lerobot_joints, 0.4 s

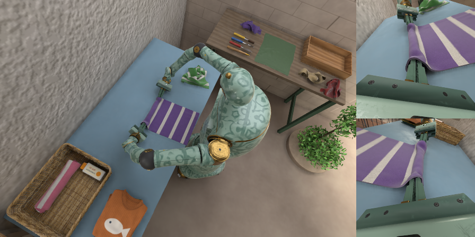R joints 98 31 -146 73 16 61 173, 525 -125 29, 0 91 -41, 87 20 45, 4. L joints 98 30 -146 71 16 62 173, 531 124 31, -1 -91 -41, -86 21 -46, 3. Torso joints 275. Base. Camera 268 528 1148, 5 -44 -90, -93 -35 12
{"right_j1.pos": 98.2, "right_j2.pos": 30.8, "right_j3.pos": -145.7, "right_j4.pos": 73.1, "right_j5.pos": 16.4, "right_j6.pos": 60.6, "right_j7.pos": 173.5, "right_grip.pos": 3, "left_j1.pos": 98.2, "left_j2.pos": 29.8, "left_j3.pos": -145.8, "left_j4.pos": 71.3, "left_j5.pos": 15.7, "left_j6.pos": 62.2, "left_j7.pos": 173.4, "left_grip.pos": 3, "t1.pos": 275.5, "forward.pos": 0.0, "left.pos": 0.0, "turn_left.pos": 0.0}

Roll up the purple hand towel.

{"right_j1.pos": 98.5, "right_j2.pos": 30.5, "right_j3.pos": -146.1, "right_j4.pos": 73.2, "right_j5.pos": 16.9, "right_j6.pos": 60.0, "right_j7.pos": 173.5, "right_grip.pos": 0, "left_j1.pos": 98.3, "left_j2.pos": 30.1, "left_j3.pos": -145.8, "left_j4.pos": 71.9, "left_j5.pos": 15.9, "left_j6.pos": 61.2, "left_j7.pos": 173.1, "left_grip.pos": 1, "t1.pos": 275.5, "forward.pos": 0.2, "left.pos": -0.1, "turn_left.pos": 0.0}
